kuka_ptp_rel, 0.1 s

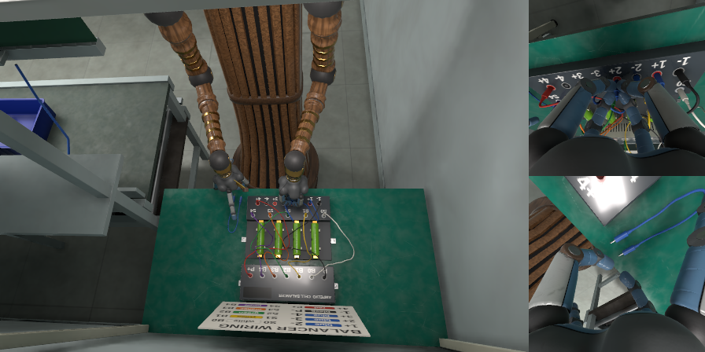R joints -13 -17 -4 110 -1 -89 98, 402 -139 54, 5 1 -100, 14 -99 0, 21, tips 0 -20 163, 146 0 157, 0 21 163, -147 0 157. L joints -17 -17 1 110 0 -79 -39, 462 138 71, 24 -6 -97, -55 81 -18, 6, tips 0 13 178, 13 -1 178, 0 -13 177, -13 1 178. Torso joints 623. Base. Camera 931 175 1466, -39 -11 -92, -4 99 -10

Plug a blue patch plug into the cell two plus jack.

R: GRIP(21.4)
L: GRIP(0.0)
L: SET_thumb({thumb_x 0.0, thumb_y -2.7, thumb_z -2.6})
L: SET_index({index_x -3.0, index_y -0.1, index_z -3.3})
L: SET_middle({middle_x -0.4, middle_y 3.3, middle_z -3.5})
L: SET_ring({ring_x 3.3, ring_y 0.0, ring_z -3.6})
